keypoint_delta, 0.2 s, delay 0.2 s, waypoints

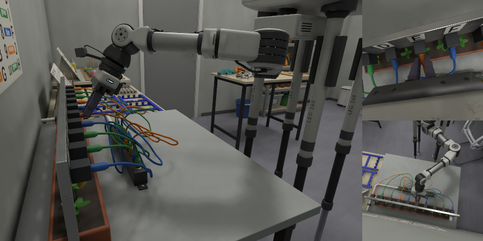R -251 196 610, -48 85 -23, -43 0 90, 13. Base. Camera 370, 1 33 94, 100 -3 0

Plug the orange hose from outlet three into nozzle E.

R501501502503498492496498506 B500500500
